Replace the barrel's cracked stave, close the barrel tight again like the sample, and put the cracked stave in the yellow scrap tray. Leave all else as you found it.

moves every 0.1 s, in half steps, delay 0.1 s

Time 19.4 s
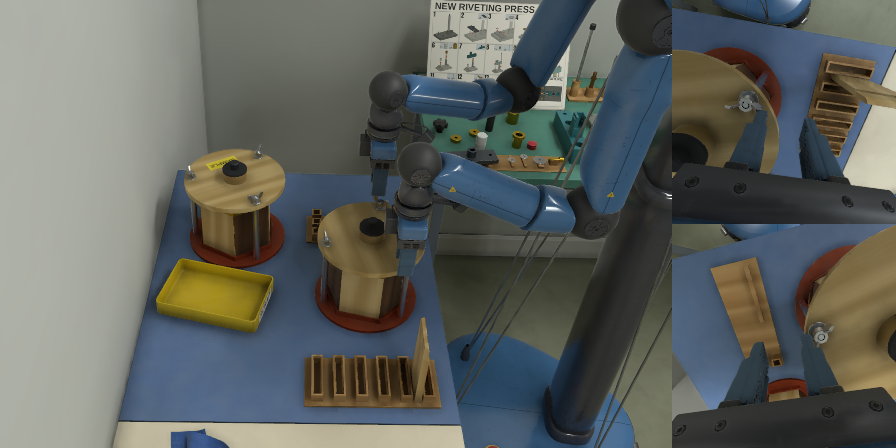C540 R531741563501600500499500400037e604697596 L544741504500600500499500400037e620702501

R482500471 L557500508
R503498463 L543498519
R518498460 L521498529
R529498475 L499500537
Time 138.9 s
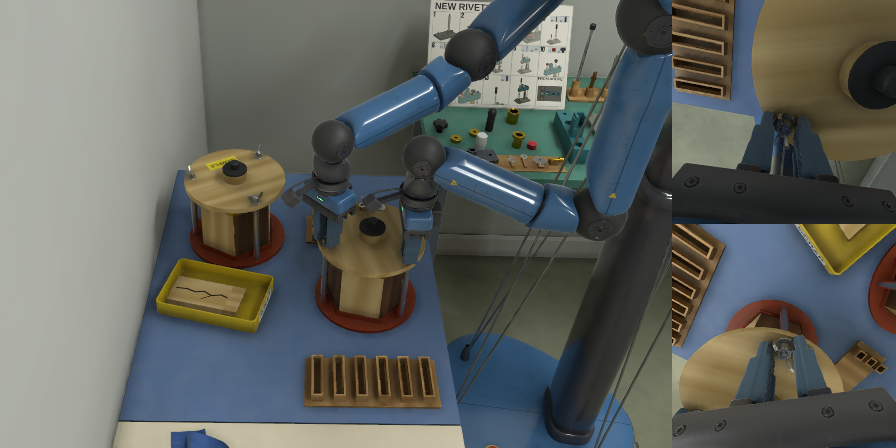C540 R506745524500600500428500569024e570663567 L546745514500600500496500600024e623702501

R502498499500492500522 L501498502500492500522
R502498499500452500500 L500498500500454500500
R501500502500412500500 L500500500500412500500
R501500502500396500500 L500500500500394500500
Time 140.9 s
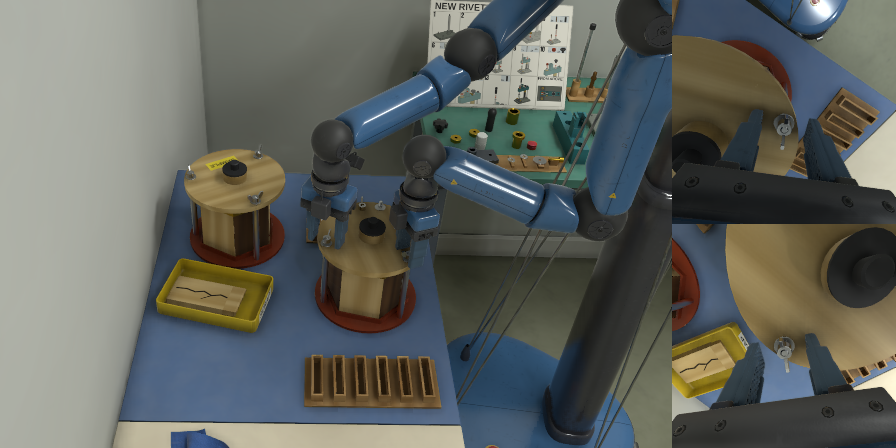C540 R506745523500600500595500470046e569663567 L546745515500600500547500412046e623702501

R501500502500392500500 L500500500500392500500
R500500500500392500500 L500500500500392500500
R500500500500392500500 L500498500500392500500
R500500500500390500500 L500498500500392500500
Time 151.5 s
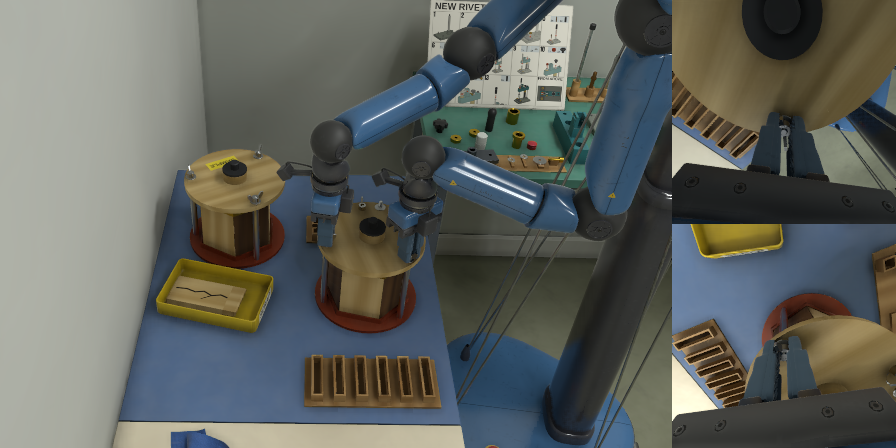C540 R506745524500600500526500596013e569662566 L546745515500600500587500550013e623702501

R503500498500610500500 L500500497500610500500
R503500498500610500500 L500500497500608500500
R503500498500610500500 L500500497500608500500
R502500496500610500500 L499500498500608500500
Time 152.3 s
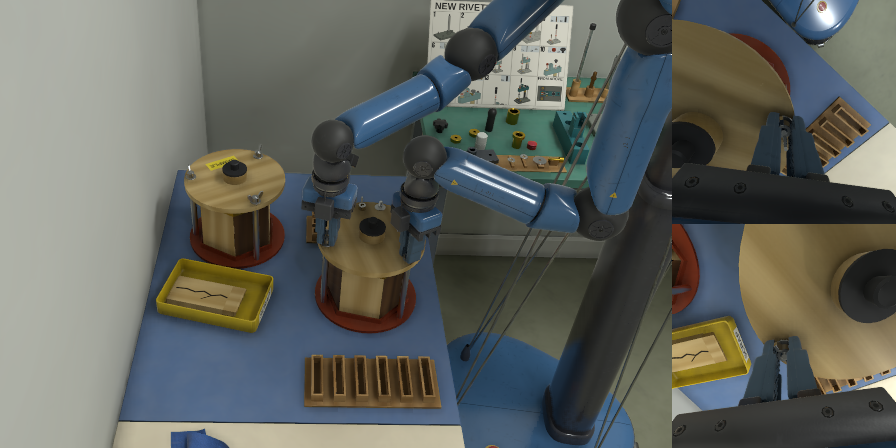C540 R506745524500600500593500464013e569663567 L546745515500600500541500409013e623702501

R499500496500612500500 L497500500500610500500
R498500497500612500500 L497500500500610500500
R498500497500610500500 L497500500500608500500
R498500497500608500500 L497500502500608500500
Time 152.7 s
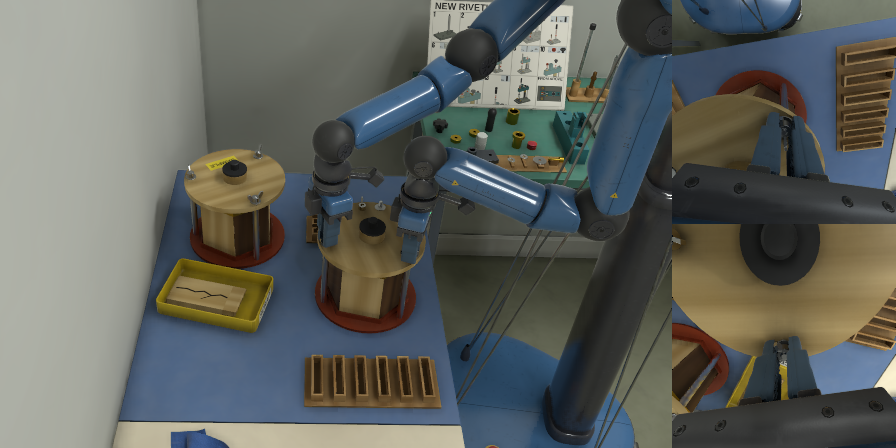C540 R507745524500600500535500406013e570663567 L546745514500600500460500409013e623702501

R496500498500610500500 L497500502500610500500
R497500500500610500500 L497500502502610499500
R497500500500610500500 L497500502502610499500
R497500500500610500500 L500500503500610500500
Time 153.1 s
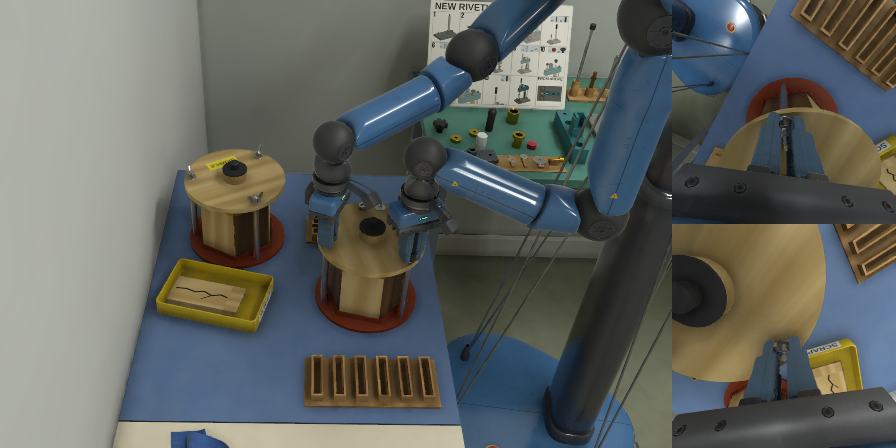C540 R507745523500600500454500411013e570663567 L546745514500600500405500469013e623702501

R497500500500610500500 L500500503500608500500
R498500501500610500500 L500500503500608500500
R498500501500610500500 L500500503500610500500
R500500503500608500500 L501500504500610500500
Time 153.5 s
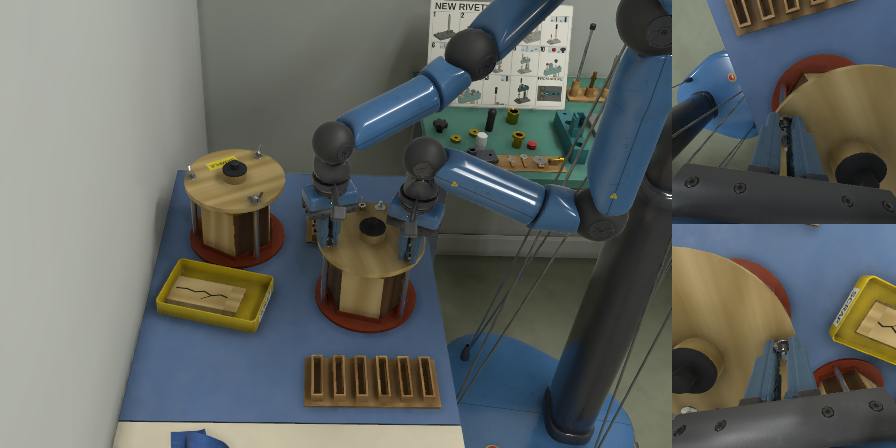C540 R506745523500600500403500475013e569663566 L546745514500600500413500550013e623702501

R500500503500608500500 L502500503500610500500
R500500503500610500500 L502500503500608500500
R501500502500602500511 L501500502500600500511
R501500502500562500500 L503500500500562500500
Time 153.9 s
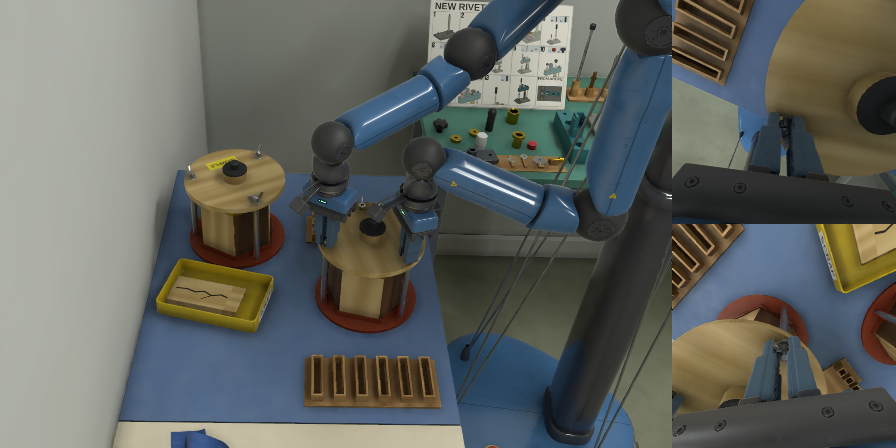C540 R506745523500600500416500555013e569663566 L546745514500600500478500598013e623702501

L503500500500522500500
hold
R501498502500500500500
hold
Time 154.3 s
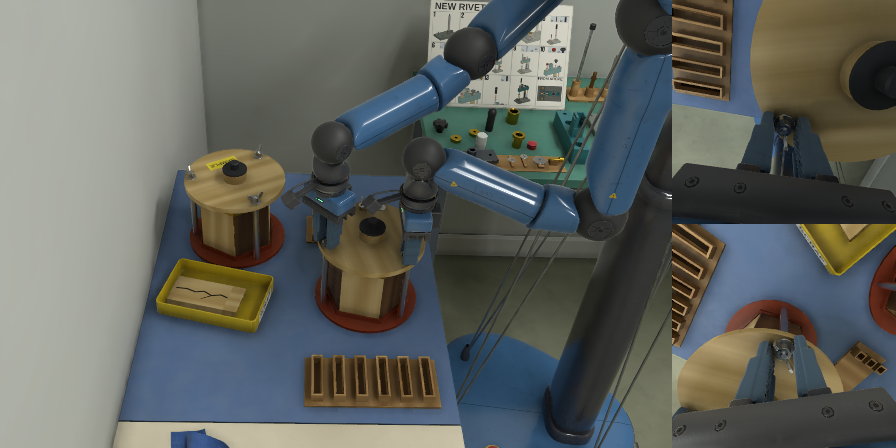C540 R506745524500600500427500569024e569662566 L546745515500600500497500600024e623702501

R500500500500492500522 L500498500500492500522
R500500500500454500500 L500498500500454500500
R500500500500412500500 L498500501500412500500
R502500499500394500500 L500500500500394500500
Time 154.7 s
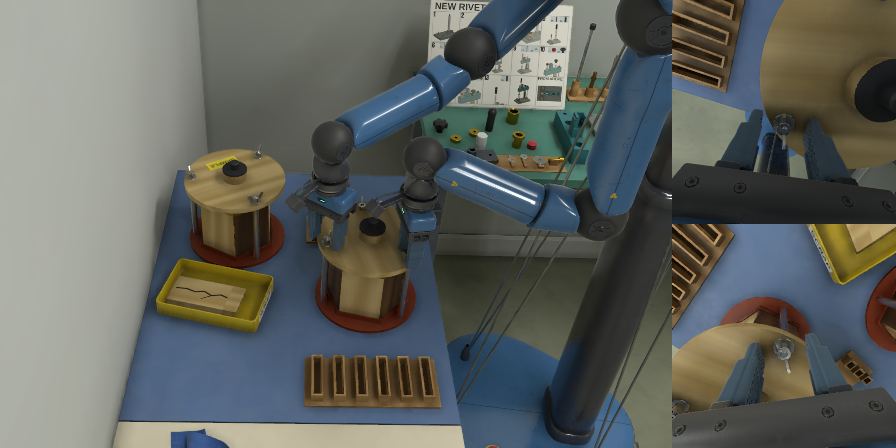C540 R506745524500600500413500549046e569662566 L546745515500600500472500596046e623702501

R502498499500392500500 L500500500500392500500
R500498500500392500500 L500500500500392500500
R500500500500390500500 L501500502500390500500
R500500500500390500500 L500498500500390500500
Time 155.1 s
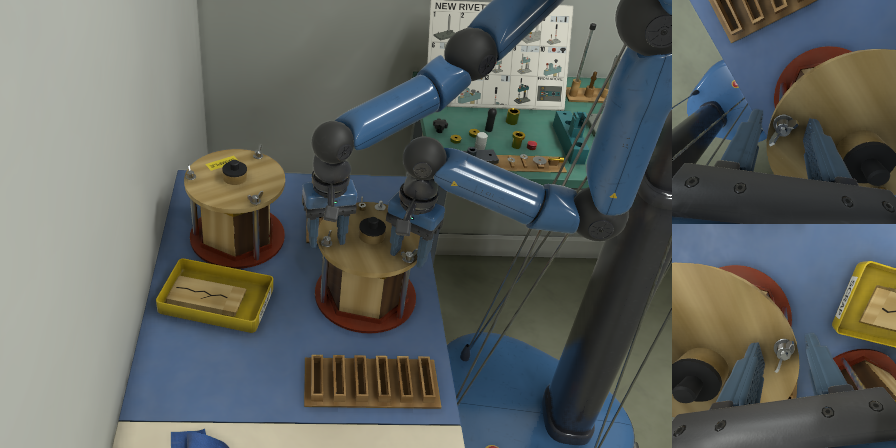C540 R506745523500600500405500468046e569663566 L546745515500600500410499544046e623702501

R501500502500392500500 L500498500500392500500
R501500502500392500500 L500500500500392500500
R500500500500392500500 L502500499500392500500
R500498500500392500500 L502500499502392499500
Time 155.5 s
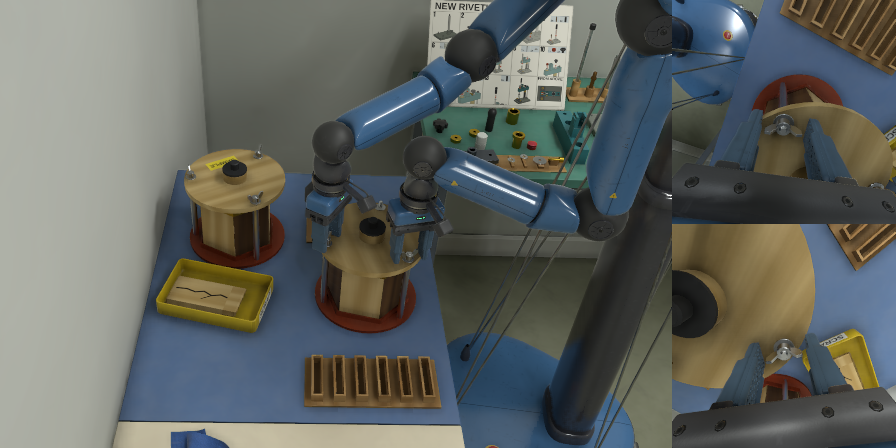C540 R506745524500600500460500408046e570663567 L546745515499600500407499463046e623702501

R500498500500390500500 L500500500502390499500
R500500500500392500500 L500500500500390500500
R500500500500392500500 L501500502500392500500
R500500500500390500500 L501498502500392500500
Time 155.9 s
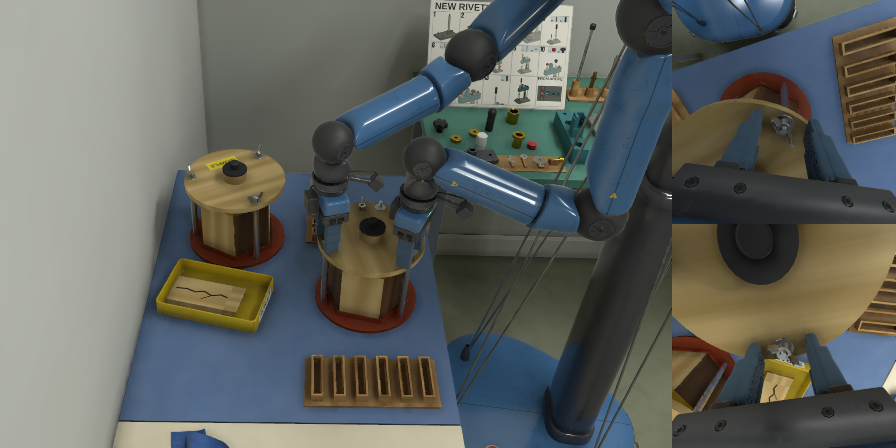C540 R506745523500600500541500409046e570663567 L546745514500600500466500406046e623702501

R500498500500390500500 L500498500500392500500
R500498500500392500500 L500500500500392500500
R500500500500392500500 L500500500500390500500
R500500500501392502500 L500500500500390500500
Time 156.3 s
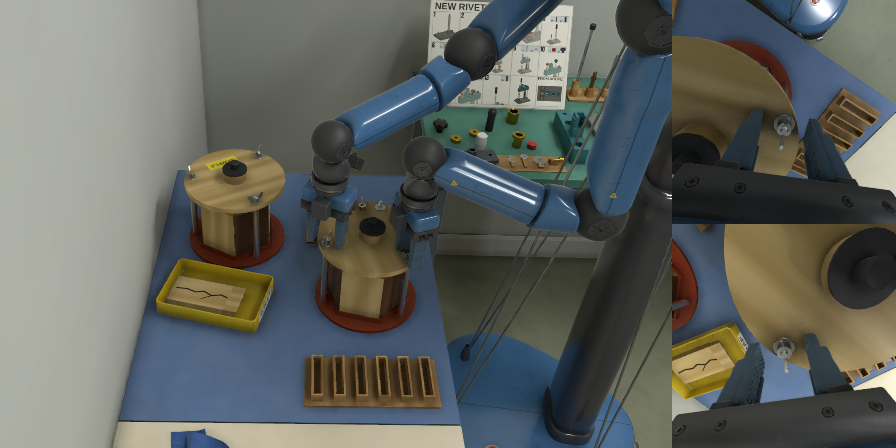C540 R506745523500600499595500470046e569663567 L546745515500600500547500412046e623702501

R501498502501392502500 L500500500500392500500
R503500500500392500500 L500498500500392500500
R502500499500390500500 L500498500500390500500
R500500500500390500500 L500500500500392500500
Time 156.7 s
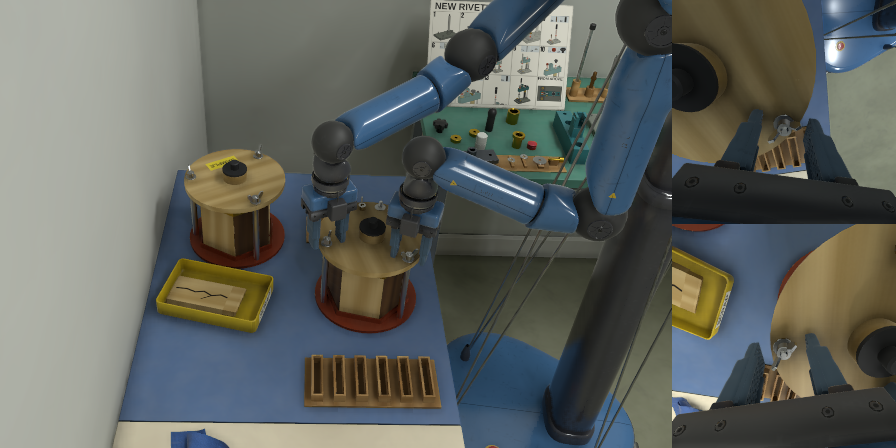C540 R506745523500600500586500550046e569663567 L546745515500600500597500476046e623702501

R500500500500392500500 L500500500500392500500
R500498500500392500500 L500500500501392502500
R500498500500390500500 L500498500501390502500
R500500500500392500500 L501498502500390500500
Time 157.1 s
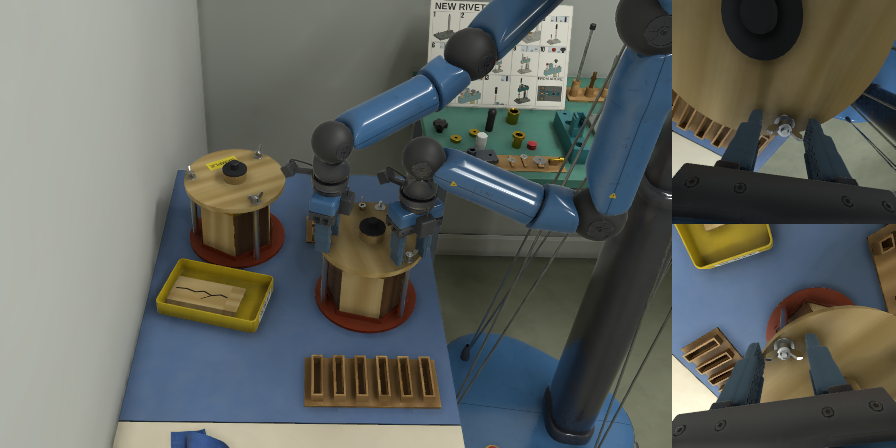C540 R506745523500600500520500598046e569663566 L546745514500600500583500555046e623702501

R500500500500400500500 L501500502499400498500
R500500500500438500500 L500500500500438500500
R500500500500478500500
hold
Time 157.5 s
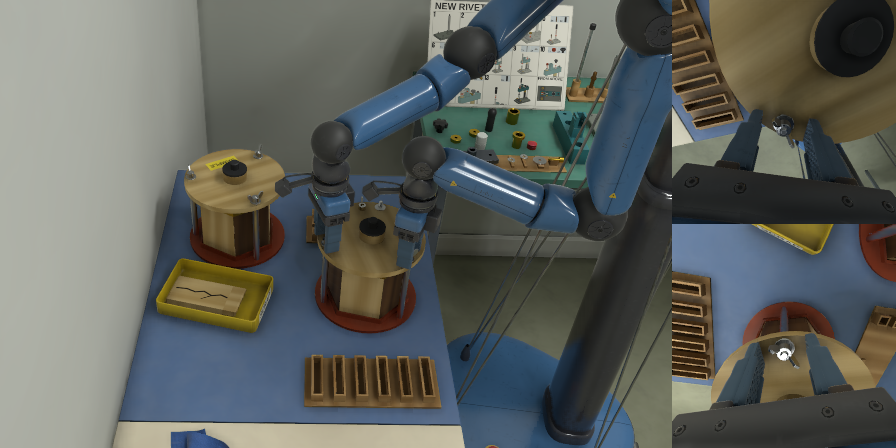C540 R506745523500600500462500593046e569662566 L546745515500600500538500593046e623702501

R501498502500500500460 L502500499500500500460
R501498502500502500460 L503500500500500500460
R500500500500502500460 L501500502500500500460
R500500500500500500460 L500500500500500500460
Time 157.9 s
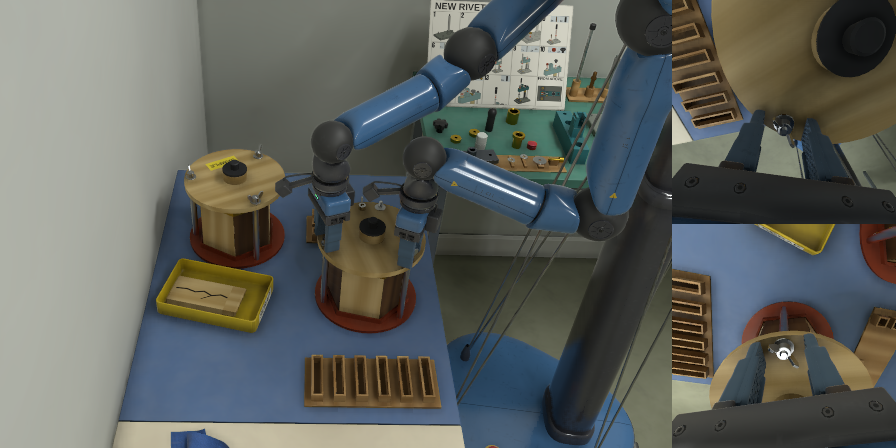C540 R506745524500600500462500593036e569662566 L546745515500600500538500593034e623702501

R500500500500500500471 L500500500500500500473
hold
hold
hold
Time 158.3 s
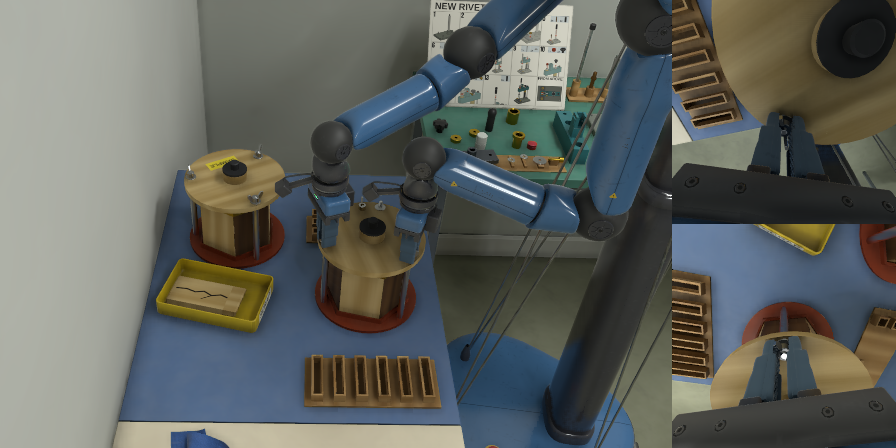C540 R506745523500600500462500593013e569662566 L546745515500600501537500593013e623702501

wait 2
R502500499498544501500 L500500500500544500500
R502500499498588501500 L500500500500588500500
R502500499500602500500 L500500500498602501500
R502500499500602500500 L500500500498604501500
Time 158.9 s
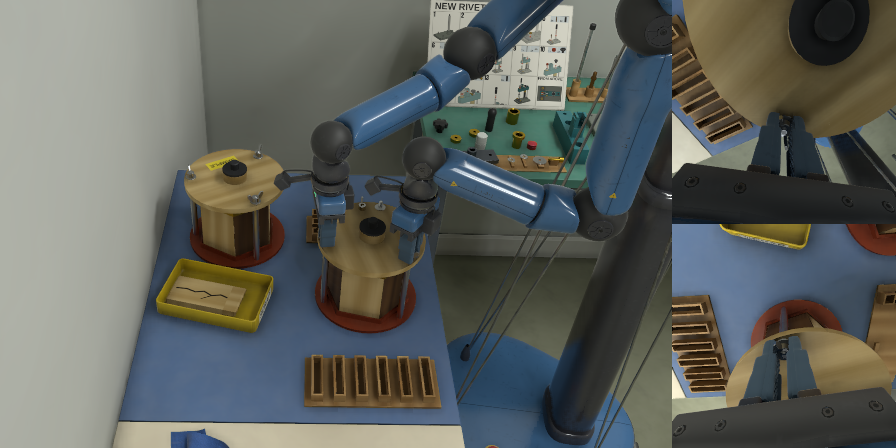C540 R506745524500600500494500600013e569662566 L546745515500600501565500576013e623702501

R502500499500604500500 L500500500500604500500
R502500499500604500500 L500500500500604500500
R502500499500604500500 L500500500498604501500
R502500499500604500500 L500500500500602500500
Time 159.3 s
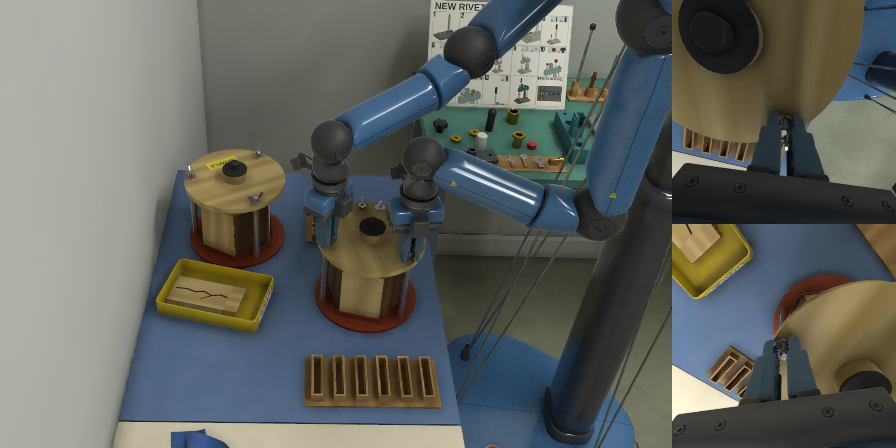C540 R506745524501600500567500574013e569662566 L546745515500600500600500506013e623702501

R502500499500604500500 L500500500500602500500
R500500497500602500500 L499500498500604500500
R500500497500602500500 L499500498500604500500
R500500497500604500500 L499500498501604502500
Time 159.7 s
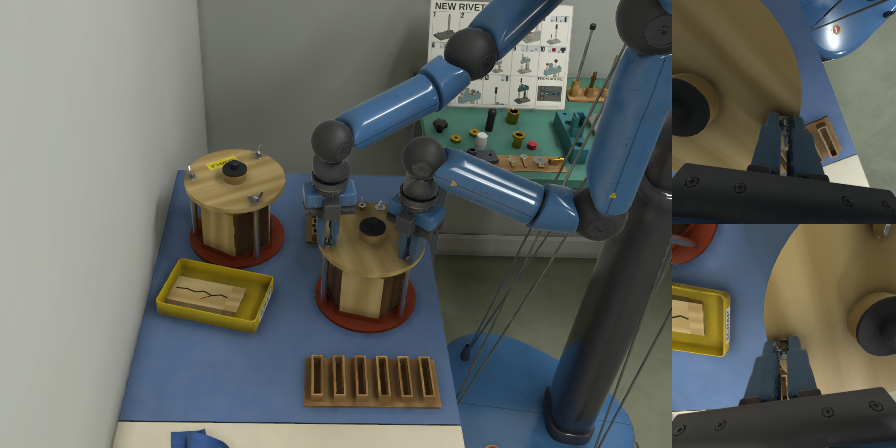C540 R506745524500600500600500505013e569663567 L546745515501600500574500433013e623702501

R500500497500602500500 L497500500501602502500
R499500498500602500500 L498500501500602500500
R499500498500602500500 L498500501501604502500
R499500498500604500500 L498500501500604500500
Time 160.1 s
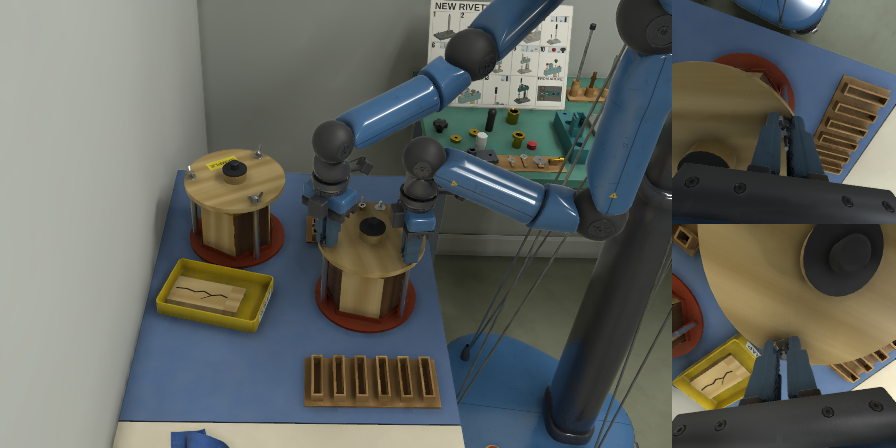C540 R506745524500600500574500432013e570663567 L546745515500600499505499400013e623702501

R499500498500604500500 L498500501500604500500
R499500498500602500500 L498500501502604499500
R499500498500602500500 L498500501502602499500
R499500498500598500500 L498500501502598499500
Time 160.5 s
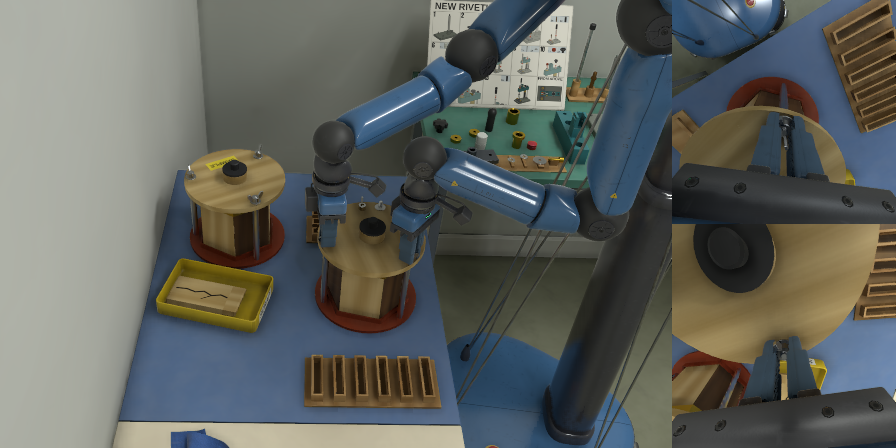C540 R506745524500600500504500400013e570664567 L546745514500600500432500427013e623702501

R499500498500574500500 L498500501502574499500
R497500500500548500500 L498500501500548500500
R498500501500536500500 L498500501500536500500
R498500501500534500500 L498500501502534499500
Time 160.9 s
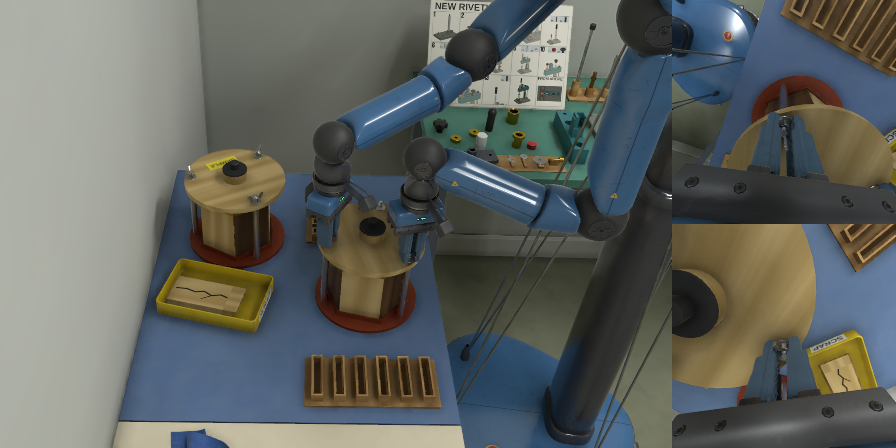C540 R506745523500600500449500414013e570663567 L546745514500600500403499476013e623702501

R498500501500534500500 L500500503502534499500
R498500501500536500500 L500500503500536500500
R498500501500548500500 L500500503500548500500
R498500501500560500500 L500500503500560500500
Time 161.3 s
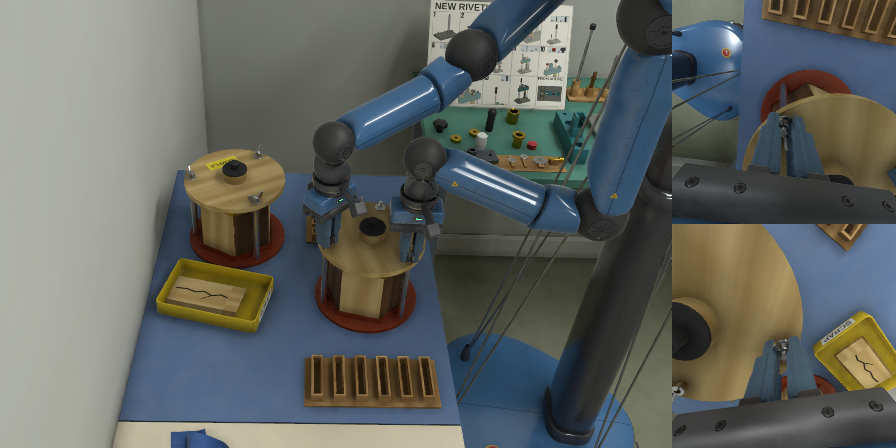C540 R506745523500600500428500431013e570663567 L546745514499600500400499503013e623702501

R498500501500566500500 L500500503500566500500
R498500501500568500500 L501500502500568500500
R500500500500568500500 L501500502500566500500
R500500500500568500500 L501500502499566498500
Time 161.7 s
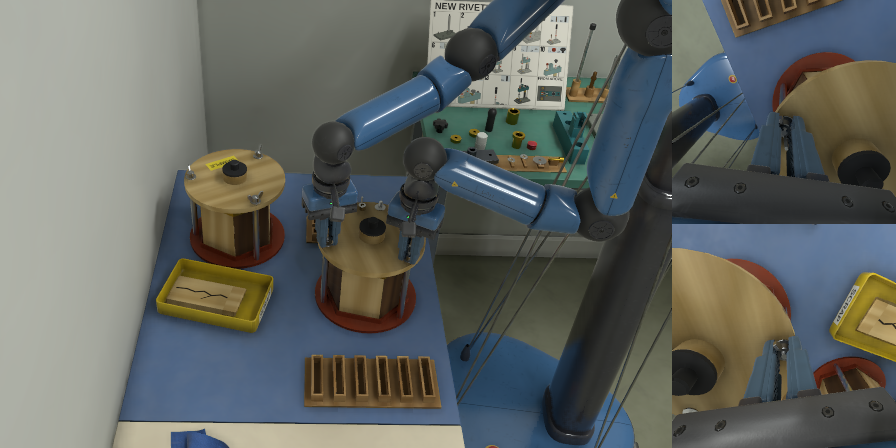C540 R506745523500600500404500474013e569663566 L546745514499600500413499549013e623702501

R500500500500568500500 L501500502499568498500
R501500502500568500500 L501500502500568500500
R501500502500568500500 L501500502500566500500
R501500502500564500500 L501500502499564498500
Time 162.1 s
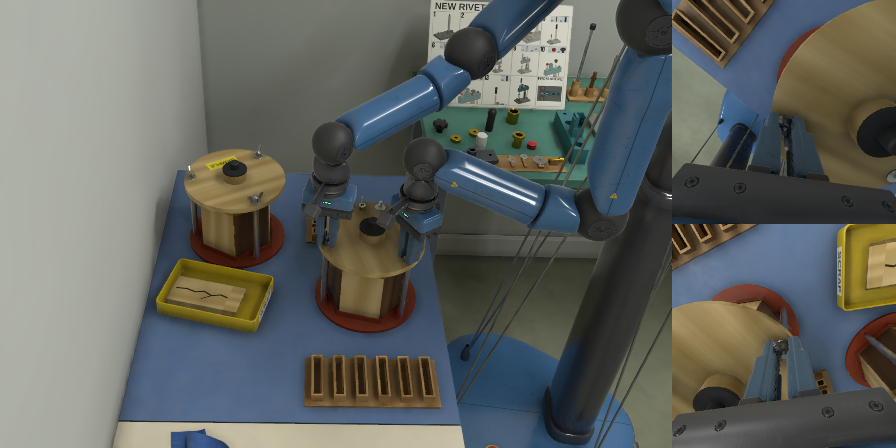C540 R506745523500600501403500525013e569662566 L546746514500600500449500586013e623702501

R501500502500548500500 L501500502499550498500
R501500502500532500500 L501500502500532500500
R500500500500498500500 L500500500500498500500
hold
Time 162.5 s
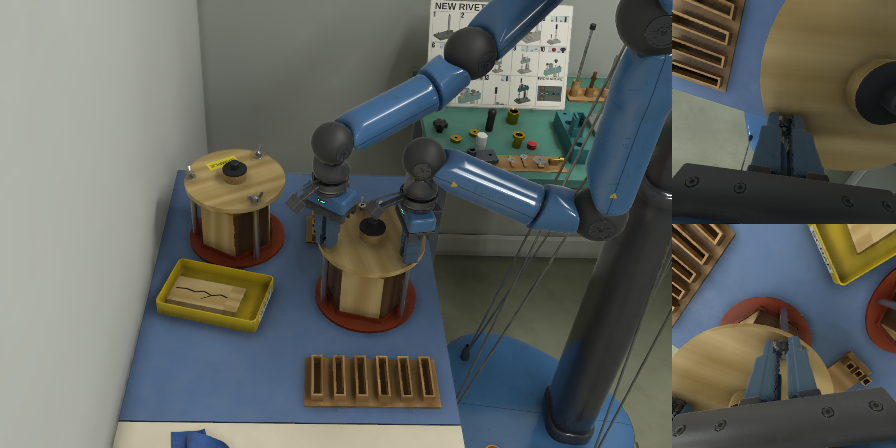C540 R506745523500600501419500558013e569662566 L546746514500600500482500598013e623702501

hold
hold
hold
R501500502500526500500 L501500502500524500500
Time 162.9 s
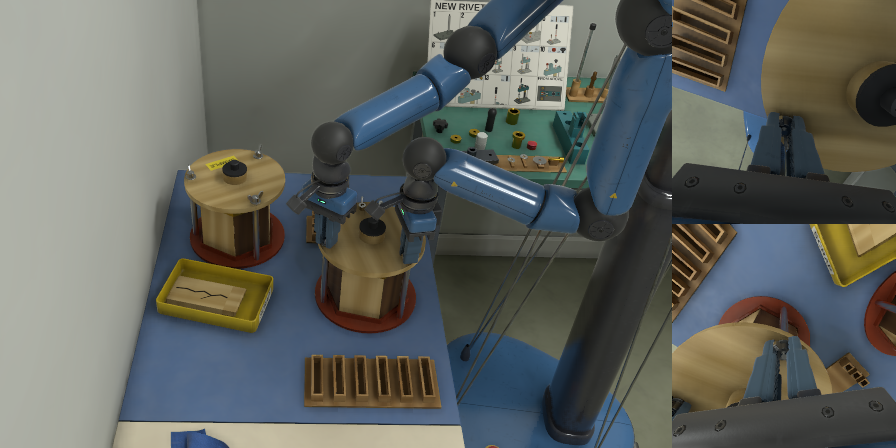C540 R506745523500600501416500554013e569662566 L546746514500600500478500598013e623702501

R501500502500550500500 L501500502500548500500
R501500502500538500500 L501500502500538500500
R500500500500516500500
hold
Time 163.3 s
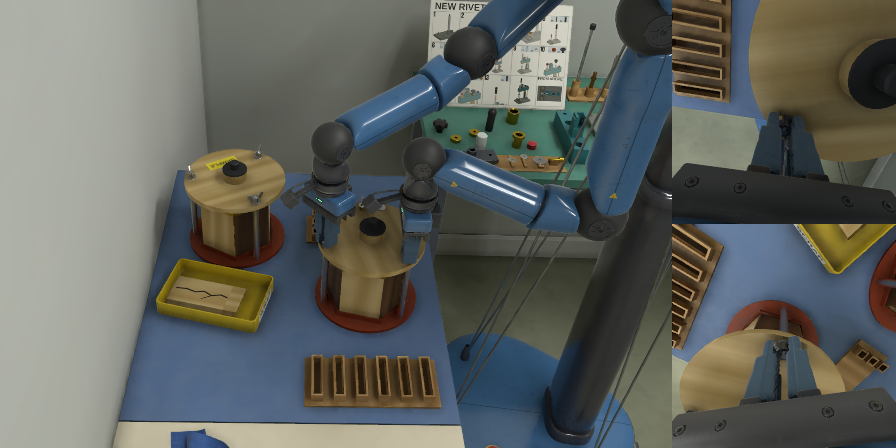C540 R506745523500600501430500571013e569662566 L546746515500600500500500600013e623702501

hold
L500500500500500500500
hold
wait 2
L500500500500500500511
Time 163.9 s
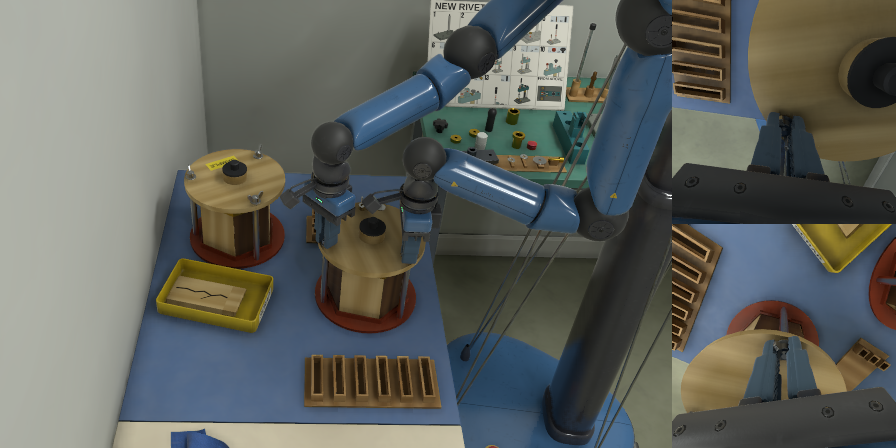C540 R506745523500600501431500572013e569662566 L546746515500600500500500600013e623702501

hold
hold
hold
hold
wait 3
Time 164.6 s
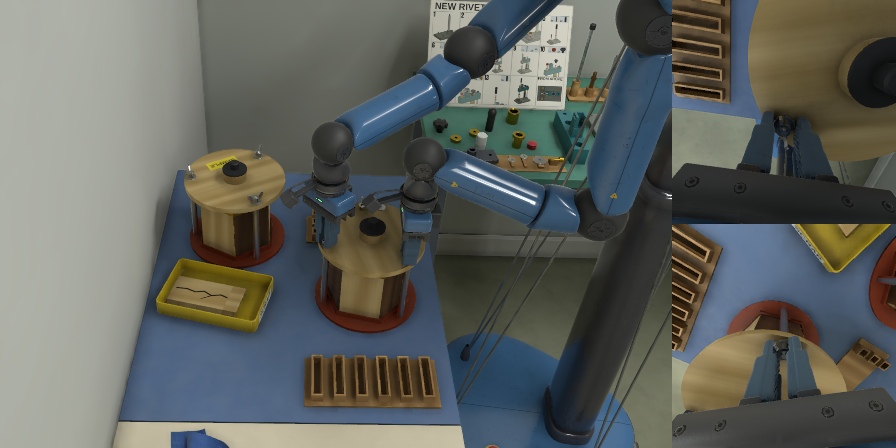C540 R506745523500600501431500572013e569662566 L546746515499600500500500600024e623702501

L500500500500498500522
L500498500500466500500
L501498502500422500500
L501500502500398500500
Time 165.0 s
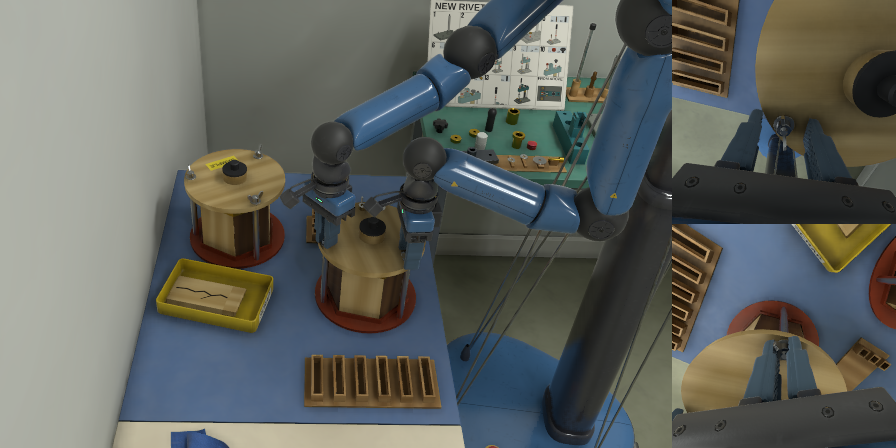C540 R506745523500600501431500572013e569662566 L546745515499600500481500598046e623702501

L500500500500394500500
L500500500500394500500
L500500500500392500500
L500500500500392500500
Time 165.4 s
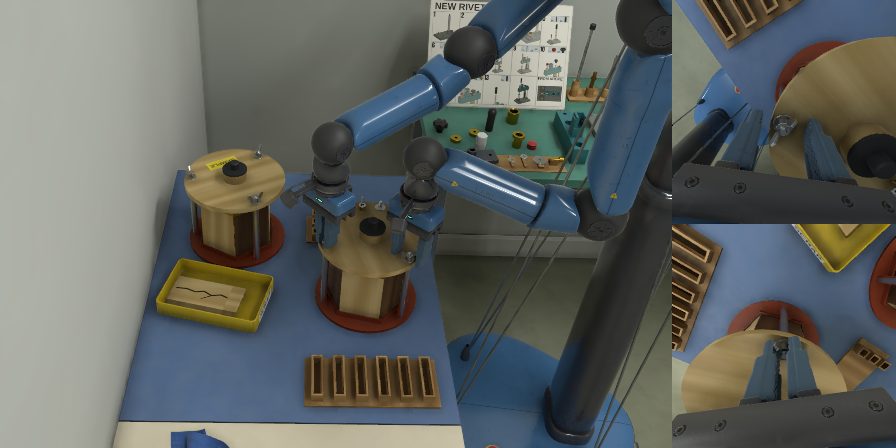C540 R506745523500600501431500572013e569662566 L546745515499600500415500553046e623702501

L500500500500392500500
L500500500500392500500
L500498500500394500500
L500498500500394500500
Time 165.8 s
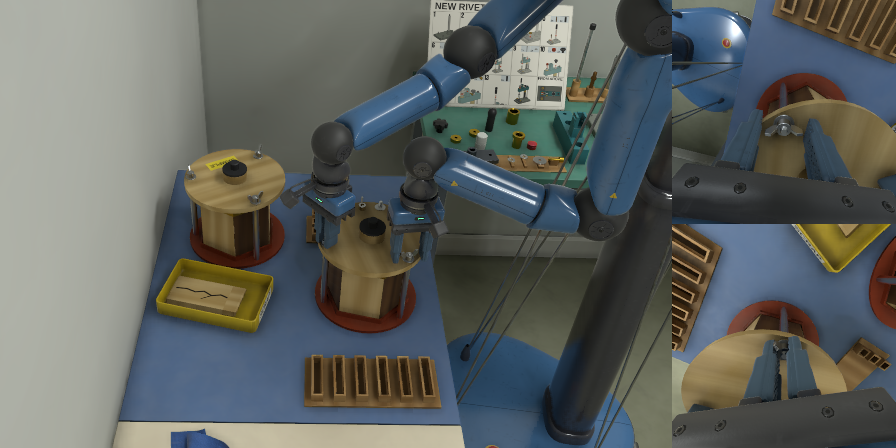C540 R506745523500600501431500572013e569661566 L546746515500600499404499473046e623702501

L500500500500392500500
L500500500500392500500
L500500500500396500500
L500500500500430500500
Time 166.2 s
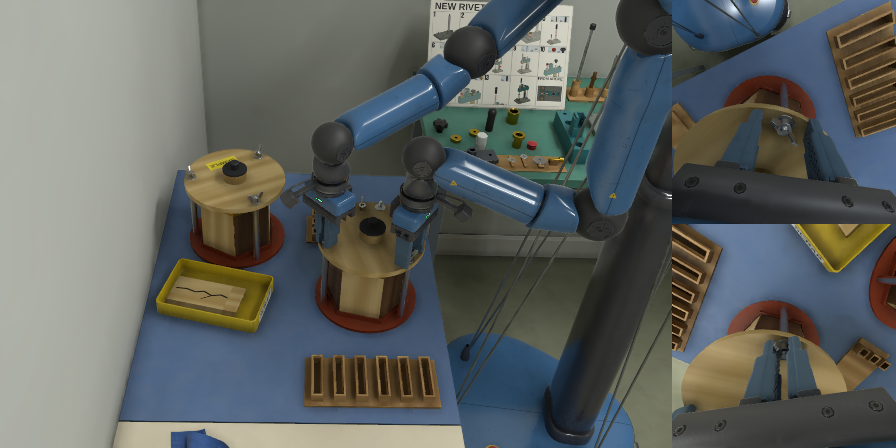C540 R506745523500600501431500572013e569662566 L546745515500600499454499411046e623702501

L500500500500474500500
hold
L500498500501500502460
L500498500501500502460
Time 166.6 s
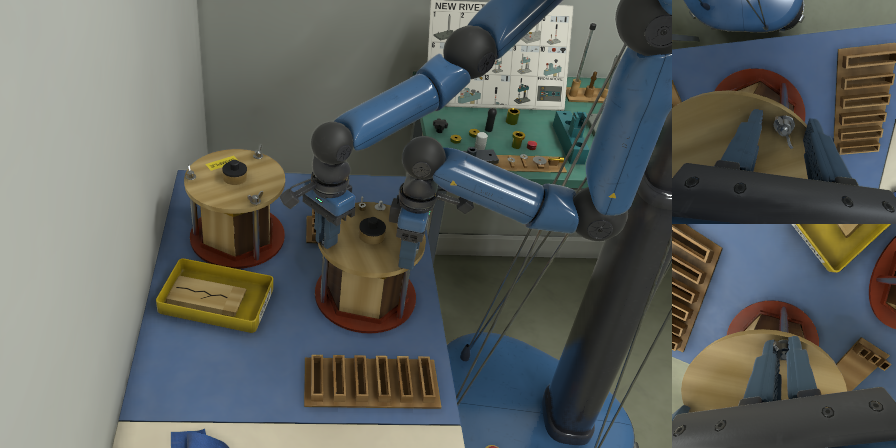C540 R506745523500600501431500572013e569661566 L546746515500600499474499403046e623702501

L500500500500500500460
hold
hold
hold
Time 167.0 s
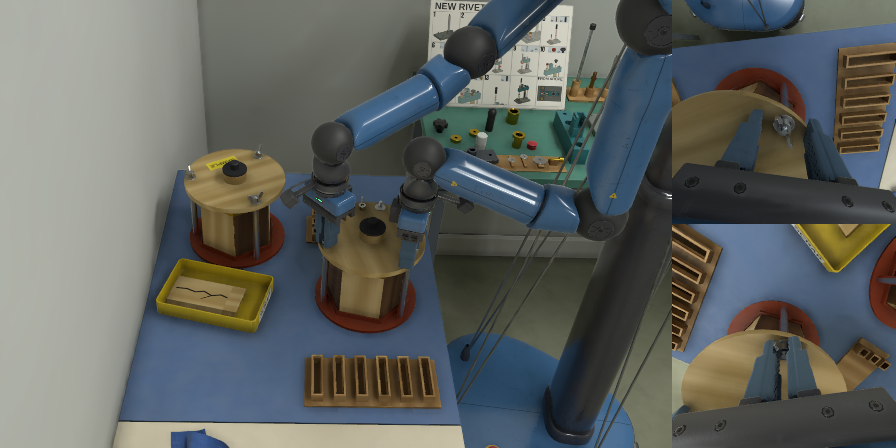C540 R506745523500600501431500572013e569662566 L546745515500600500474500403046e623702501

hold
L500500500500500500467
hold
hold
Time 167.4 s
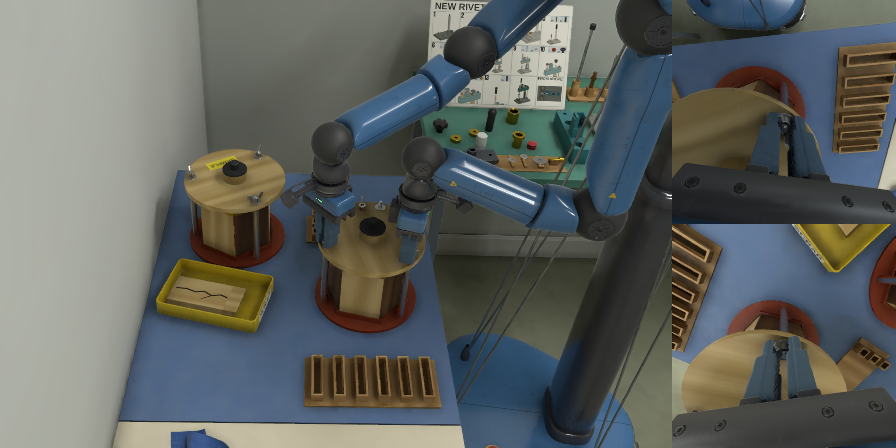C540 R506745523500600501431500572013e569662566 L545746515499600500475500403014e623702501

hold
hold
hold
hold
L504500499499538498500
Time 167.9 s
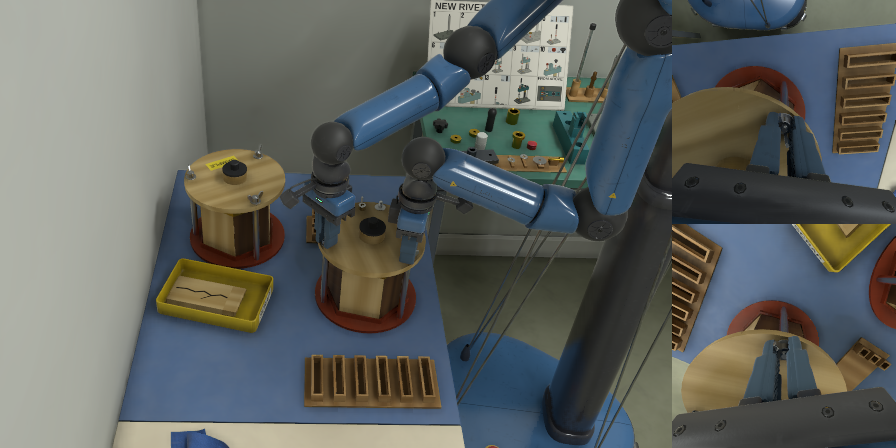C540 R506745523500600501431500572013e569662566 L545746515500600500476500403014e623702501

L504500499497566500500
L504500499497550500500
hold
L504500499497512500500
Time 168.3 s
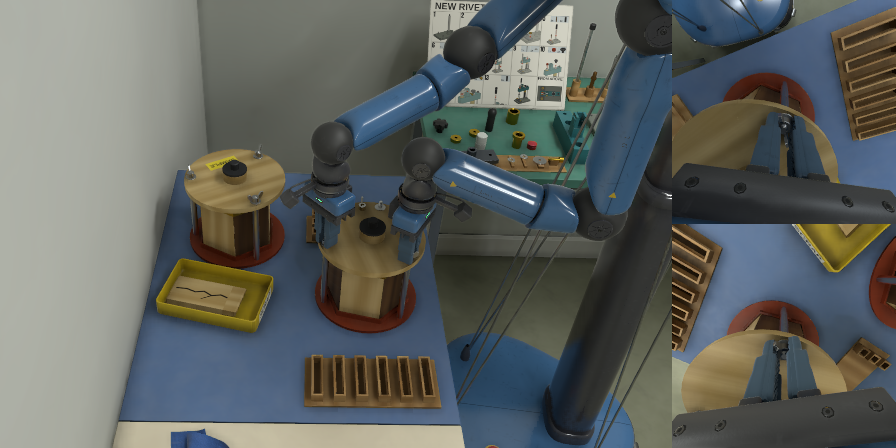C540 R506745523500600501431500572013e569662566 L545746515500600501450501413014e623702501

hold
hold
R500500500500500500500
hold
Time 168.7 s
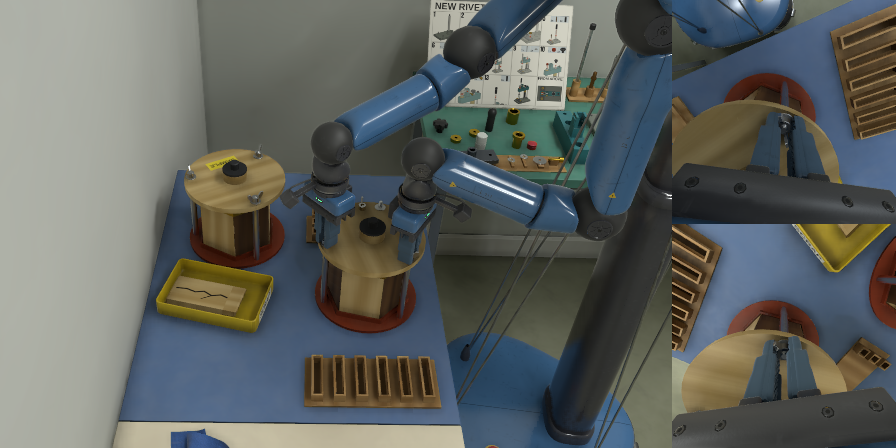C540 R506745523500600501431500572013e569662566 L545746515500600501449501414014e623702501

hold
hold
R500500500500500500511
hold
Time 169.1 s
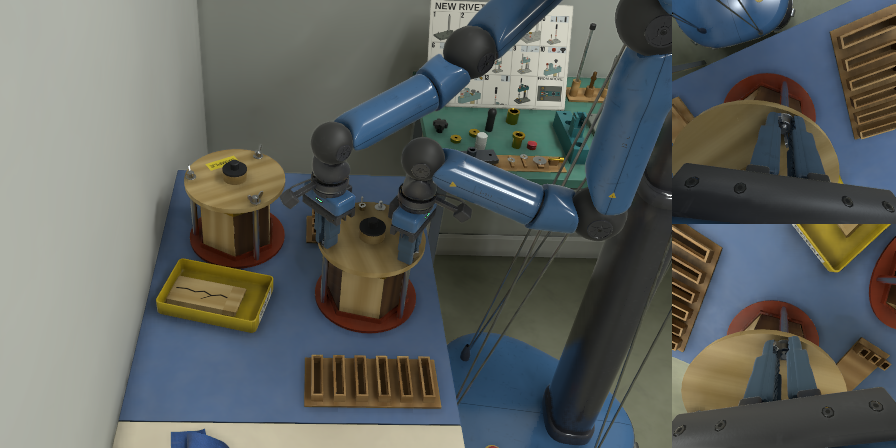C540 R506745523500600501431500572013e569662566 L545746515500600501449501414014e623702501

hold
hold
R502498499500498500522
R503496500500464500500
